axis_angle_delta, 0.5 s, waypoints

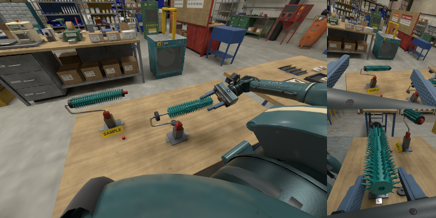R 345 -410 216, 20 93 -32, 96 -13 23, 58. L 207 340 563, 85 -52 -7, -51 -86 4, 110. Base. Head -29 44. Camera 101 -40 554, 63 -35 -69, -49 -87 0

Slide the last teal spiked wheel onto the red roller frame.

right position: 0.6 4.7 0.0; gripper: 5.2
left position: 0.0 0.0 0.0
head: 0.1 0.0
